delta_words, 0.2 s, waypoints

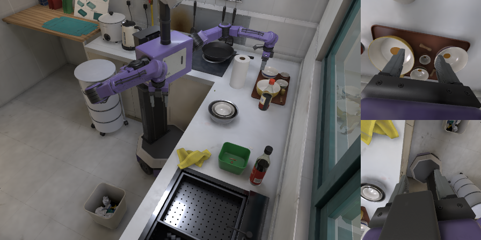R -94 823 952, 0 100 0, -100 0 -1, 60. L 621 948 1533, 1 100 -2, 41 1 91, 69. Base. Camera 1899, 1 70 71, 100 -2 0

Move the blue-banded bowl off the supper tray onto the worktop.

R right 0 L right 51 down 21 away 50 tipnear 2 ccw 5 tipright 5 B500500500
